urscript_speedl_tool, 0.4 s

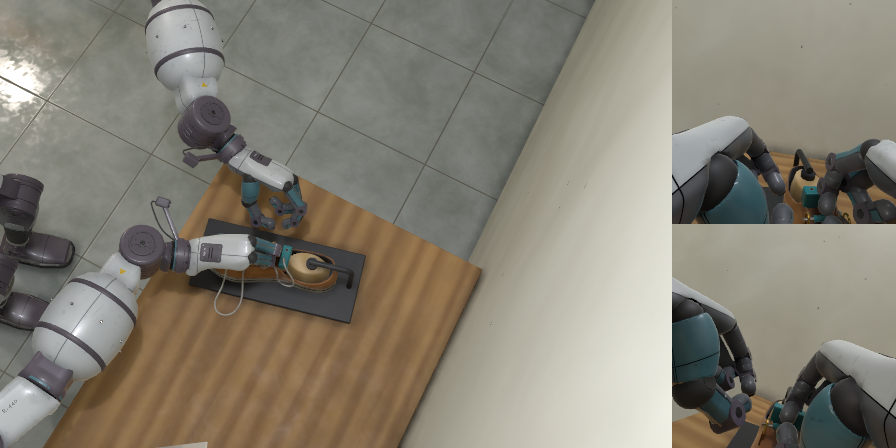R -52 1511 491, 65 74 16, 76 -61 -22, 0, tips 24 47 134, 28 67 136, 9 56 79. L -34 1501 541, 20 69 -70, -95 31 3, 3, tips 24 -42 133, 27 -75 135, 9 -55 93. Base. Camera 1613, 5 94 34, 100 -5 0

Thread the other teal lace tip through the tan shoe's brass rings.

speedl(in_tool([0.004, -0.001, 0.003, 0.00, 0.02, -0.01]), a=5) # right
rq_move(255) # right
set_thumb([0.000, 0.000, 0.000]) # right
set_index([0.000, 0.000, 0.000]) # right
set_middle([0.000, 0.000, 0.000]) # right
speedl(in_tool([-0.002, -0.001, -0.001, -0.05, 0.00, -0.03]), a=5) # left
rq_move(249) # left
set_thumb([0.000, 0.000, 0.000]) # left
set_index([0.000, 0.000, 0.000]) # left
set_middle([0.000, 0.000, 0.000]) # left
set_base([0.000, 0.000, 0.000])
